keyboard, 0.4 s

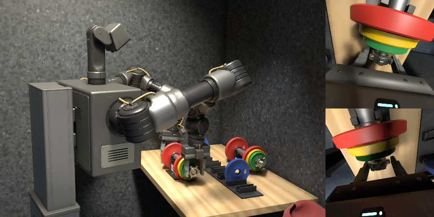R 142 525 1372, -1 100 3, 94 0 35, 59. L 41 537 1651, -12 99 -8, -93 -15 -34, 59. Base. Camera 1436, 0 18 98, 100 -2 0

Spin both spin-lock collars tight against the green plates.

R> a13 f30 s2 i1 x1 L> a9 r32 s3 x1 B 1 0 -0.1
